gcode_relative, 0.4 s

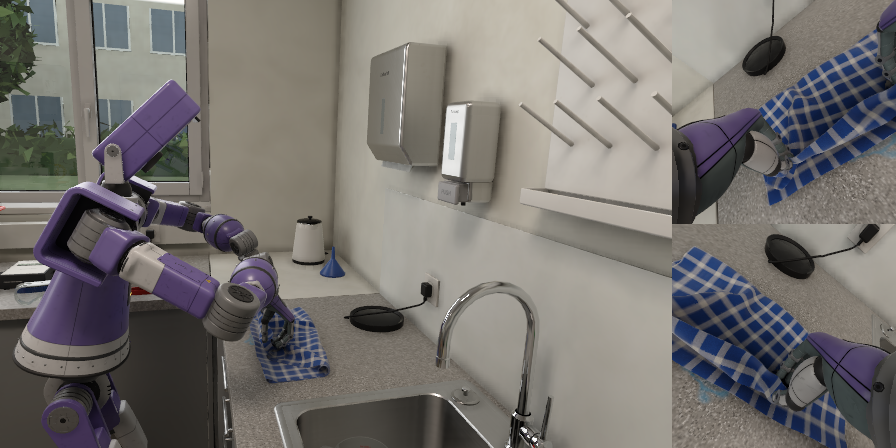R 405 -12 950, -31 0 -95, 95 0 -31, 19, tips 15 30 125, 21 64 126, 4 64 125, -13 64 122. L 400 203 961, -26 0 -97, -97 0 26, 0, tips 15 -44 124, 22 -51 126, 2 -47 124, -13 -47 122. Camera 220 -1231 1524, 28 94 -19, 96 -28 4

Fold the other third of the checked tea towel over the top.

T1 G91 G1 X1.9 Y0.4 Z-4.6 A0.0 B5.9 C2.5 S18.7
